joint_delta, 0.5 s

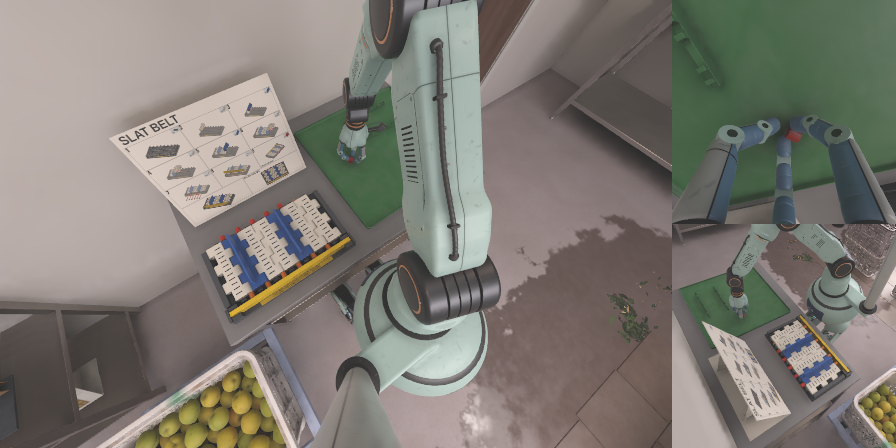R joints 20 35 105 6 31 -154, 437 -169 820, 0 0 -100, -63 77 0, 16, tips 0 -14 147, 15 8 147, -14 8 147. Torso joints 258. Base. Head -34 68. Camera 21 178 1481, 32 -21 -92, -55 -83 0

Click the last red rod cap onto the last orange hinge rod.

R500500500500500500494t500510499i500500500m501500500 B500500500 E501500
